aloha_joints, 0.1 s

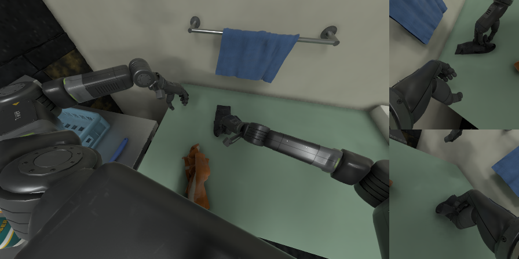R joints 71 24 -99 99 29 -36 53, 464 68 22, 15 18 -97, 63 74 23, 4, tips 16 41 121, 21 59 125, 4 60 124, -13 57 121, -28 59 109. L joints 58 77 -62 117 77 -52 7, 431 298 132, 0 0 -100, -84 54 0, 46, tips 15 -16 124, 21 -77 125, 4 -77 125, -13 -78 121, -28 -80 109. Torso joints 300. Base. Head 26 54. Camera 73 33 579, 50 25 -83, 43 -90 -1
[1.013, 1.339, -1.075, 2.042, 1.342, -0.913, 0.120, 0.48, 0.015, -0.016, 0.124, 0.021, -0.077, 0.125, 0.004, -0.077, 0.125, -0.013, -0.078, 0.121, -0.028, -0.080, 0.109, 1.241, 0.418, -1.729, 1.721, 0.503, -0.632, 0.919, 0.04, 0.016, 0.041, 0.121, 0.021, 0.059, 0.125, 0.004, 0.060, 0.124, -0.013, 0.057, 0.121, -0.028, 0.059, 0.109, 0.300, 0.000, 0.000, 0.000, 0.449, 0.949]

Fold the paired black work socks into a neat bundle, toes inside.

[1.013, 1.339, -1.075, 2.041, 1.343, -0.913, 0.119, 0.48, 0.015, -0.016, 0.124, 0.021, -0.077, 0.125, 0.004, -0.077, 0.125, -0.013, -0.077, 0.122, -0.028, -0.080, 0.109, 1.243, 0.412, -1.731, 1.711, 0.511, -0.629, 0.916, 0.00, 0.018, 0.060, 0.112, 0.020, 0.046, 0.120, 0.005, 0.053, 0.122, -0.013, 0.056, 0.121, -0.028, 0.058, 0.109, 0.300, 0.000, 0.000, 0.000, 0.449, 0.949]
